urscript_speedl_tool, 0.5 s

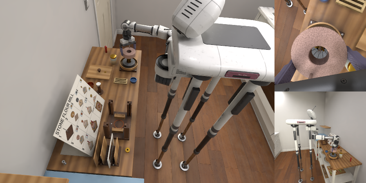R -26 923 1180, 9 98 -15, -86 0 -51, 108. Base. Camera 1073, 4 77 63, 100 -5 0

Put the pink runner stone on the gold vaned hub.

speedl(in_tool([-0.015, 0.001, 0.091, 0.00, 0.00, 0.00]), a=5)
rq_move(28)
set_base([0.000, 0.000, 0.000])
